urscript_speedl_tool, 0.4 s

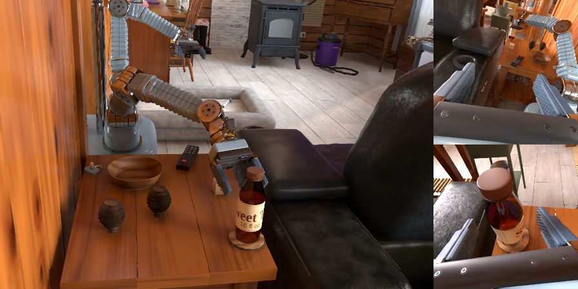R 108 505 905, 41 50 -76, -88 0 -47, 94. L -78 394 1843, 28 16 -95, -96 -4 -29, 94. Camera 645, 3 40 91, 100 -7 0

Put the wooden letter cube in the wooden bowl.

speedl(in_tool([-0.133, -0.049, -0.179, -0.20, -0.49, 0.21]), a=5) # right
rq_move(30) # right
speedl(in_tool([0.000, 0.000, -0.001, 0.00, 0.00, 0.00]), a=5) # left
rq_move(0) # left
